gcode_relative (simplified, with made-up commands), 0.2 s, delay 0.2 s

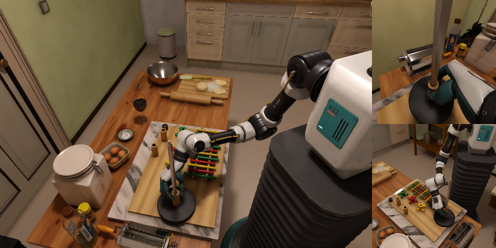R 454 -212 857, 0 53 -85, 100 4 2, 22, tips 16 27 125, 23 62 126, 6 65 125, -10 43 56, -22 41 51. Base. Camera 573 282 1712, -24 -69 -69, -93 36 -3

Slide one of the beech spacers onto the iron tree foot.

G91 G1 X-0.2 Y0.1 Z-0.5 A0.0 B0.0 C0.0 S6.8
M100 (thumb) -1.6 0.2 -0.3
